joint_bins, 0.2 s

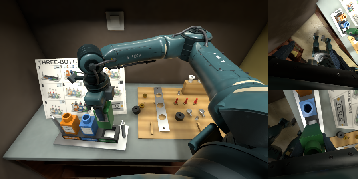R joints 92 39 -91 115 -88 90 -155, 397 -126 189, 0 -1 -100, 77 -64 0, 50. L joints -10 140 49 90 -36 110 -141, 331 253 542, 0 0 -100, 0 -100 0, 110. Torso joints 464. Base. Head -35 41. Camera 98 -48 550, 61 -43 -66, -58 -82 0

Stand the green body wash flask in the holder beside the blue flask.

117 128 121 128 114 119 128 104 128 128 128 128 128 128 128 255 128 128 128 128 128 128
